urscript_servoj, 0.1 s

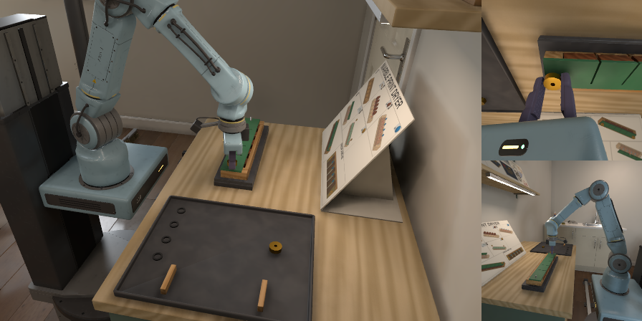R joints 17 18 10 116 -19 54 -33, 479 -64 69, 0 0 -100, -26 97 0, 26. Torso joints 353. Base. Camera 655 -872 575, -16 84 -53, 98 20 2
servoj([0.2899, 0.3219, 0.1709, 2.0180, -0.3273, 0.9385, -0.5837])
rq_move(164)
set_torso([0.353])
set_base([0.000, 0.000, 0.0000])

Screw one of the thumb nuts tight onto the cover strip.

servoj([0.2022, 0.3316, 0.0656, 2.0003, -0.2789, 0.9419, -0.1577])
rq_move(255)
